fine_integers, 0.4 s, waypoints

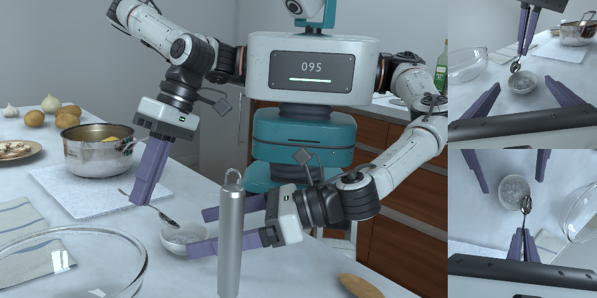R 577 -291 982, 28 -28 -92, 89 -28 36, 7. L 591 -177 937, 0 -94 -34, -100 0 0, 114. Camera 1238 -60 1294, -94 -13 -30, -15 99 4
57701,-29092,98214,22354,15828,988,651,59081,-17725,93680,14635,-14625,10228,11402

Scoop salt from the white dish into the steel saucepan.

57690,-29105,98223,22293,15846,945,5,59117,-20707,92580,14616,-14734,10157,7602
